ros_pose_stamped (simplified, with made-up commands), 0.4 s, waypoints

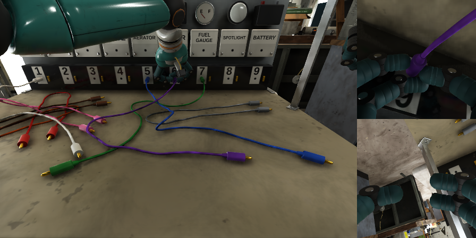R 505 -344 132, 67 0 -74, 28 93 25, 26, tips 0 -22 130, 12 21 131, -12 21 131. L 740 15 44, 62 -3 -79, -23 95 -22, 0, tips 0 11 129, 12 -14 132, -12 5 128. Base. Head 0 29. Camera 191 0 193, 88 0 -48, 0 -100 0
right_pose: {position: {x: 0.5048, y: -0.3440, z: 0.1315}, orientation: {x: 0.180, y: 0.915, z: 0.068, w: 0.354}}
right_gripper: {position: 0.0259}
right_thumb: {thumb_x: 0.0000, thumb_y: -0.0222, thumb_z: 0.1298}
right_index: {index_x: 0.0115, index_y: 0.0210, index_z: 0.1307}
right_middle: {middle_x: -0.0115, middle_y: 0.0208, middle_z: 0.1305}
left_pose: {position: {x: 0.7399, y: 0.0148, z: 0.0436}, orientation: {x: -0.148, y: 0.933, z: -0.065, w: 0.321}}
left_gripper: {position: 0.0000}
left_thumb: {thumb_x: 0.0000, thumb_y: 0.0115, thumb_z: 0.1292}
left_index: {index_x: 0.0115, index_y: -0.0136, index_z: 0.1321}
left_middle: {middle_x: -0.0115, middle_y: 0.0051, middle_z: 0.1282}
base: {forward: 0.0000, left: 0.0000, turn_left: 0.000}
head: {pan: -0.001, tilt: 0.499}

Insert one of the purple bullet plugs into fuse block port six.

right_pose: {position: {x: 0.5050, y: -0.3437, z: 0.1312}, orientation: {x: 0.181, y: 0.915, z: 0.068, w: 0.354}}
right_gripper: {position: 0.0257}
right_thumb: {thumb_x: 0.0000, thumb_y: -0.0221, thumb_z: 0.1298}
right_index: {index_x: 0.0115, index_y: 0.0207, index_z: 0.1306}
right_middle: {middle_x: -0.0115, middle_y: 0.0215, middle_z: 0.1306}
left_pose: {position: {x: 0.7299, y: 0.0148, z: 0.0436}, orientation: {x: -0.205, y: 0.904, z: -0.094, w: 0.362}}
left_gripper: {position: 0.0150}
left_thumb: {thumb_x: 0.0000, thumb_y: 0.0154, thumb_z: 0.1293}
left_index: {index_x: 0.0115, index_y: -0.0172, index_z: 0.1310}
left_middle: {middle_x: -0.0115, middle_y: -0.0154, middle_z: 0.1300}
base: {forward: -0.0001, left: 0.0002, turn_left: 0.000}
